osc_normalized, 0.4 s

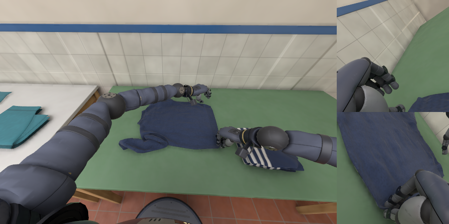R 424 -208 23, 0 0 -100, 79 61 -1, 0, tips 15 39 125, 20 54 126, 7 52 127, -13 47 122, -27 49 109. L 694 -149 82, 29 -44 -85, -45 72 -53, 27, tips 15 -26 125, 21 -67 125, 4 -67 125, -12 -68 121, -27 -70 109. Head 7 46. Camera 131 9 521, 69 8 -72, 12 -99 0

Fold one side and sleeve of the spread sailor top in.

[0.000, 0.000, 0.000, 0.000, 0.000, 0.000, 1.00, 0.000, 0.000, 0.000, 0.000, 0.000, 0.000, 0.000, 0.000, 0.000, 0.000, 0.000, 0.000, 0.000, 0.000, 0.000, -0.191, 0.415, 0.205, 0.133, 0.090, 0.030, 0.45, 0.000, 0.000, 0.000, 0.000, 0.000, 0.000, 0.000, 0.000, 0.000, 0.000, 0.000, 0.000, 0.000, 0.000, 0.000, 0.000, 0.000]
